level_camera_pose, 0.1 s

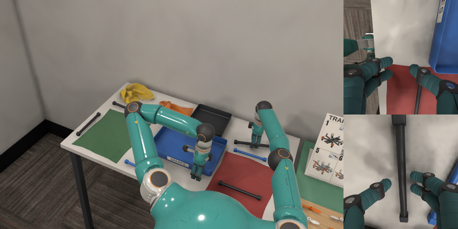R 464 1137 1188, 2 99 11, -13 11 -99, 30, tips 0 -24 146, 12 23 147, -12 23 147. L 166 1068 913, 0 100 1, 45 -1 90, 26, tips 0 22 146, 12 -21 147, -12 -21 146. Base. Camera 1163, 3 64 77, 100 -5 0
R616784547502599511487511401030t500500500i500500500m500500500 L542767478500600501545499590026t500500500i500500500m500500500 B500500500

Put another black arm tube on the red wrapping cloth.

R616785547502599511487511401030t500499499 L542767478500600501544499590026t500499500
